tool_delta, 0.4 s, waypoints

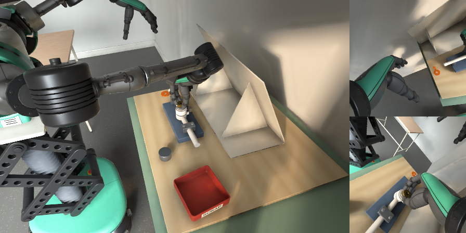R 1 433 545, 0 100 0, -57 0 82, 18, tips 15 31 124, 24 63 125, 6 65 126, -10 42 56, -22 42 51. L -139 273 767, 0 100 0, -89 0 -46, 96, tips 15 12 123, 21 -106 124, 4 -106 125, -13 -107 122, -28 -104 102. Camera 533, -3 67 74, 100 5 0

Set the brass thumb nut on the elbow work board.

R500499497499501494485t503513497i499492497m500490496r500500500l500500500 L501500500
